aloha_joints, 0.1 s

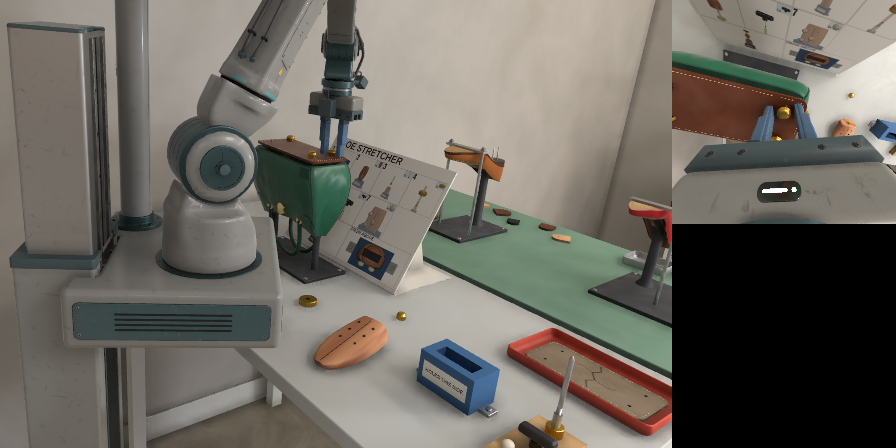R joints -18 25 50 110 -24 56 -151, 301 387 287, 1 0 -100, 77 -64 0, 30. Torso joints 555. Base. Camera 104 -886 555, 16 93 -32, 99 -14 9
[-0.318, 0.442, 0.876, 1.913, -0.416, 0.969, -2.627, 0.27, 0.555, 0.000, 0.000, 0.000]

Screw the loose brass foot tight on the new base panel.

[-0.308, 0.445, 0.887, 1.914, -0.423, 0.970, -2.673, 0.27, 0.555, 0.000, 0.000, 0.000]
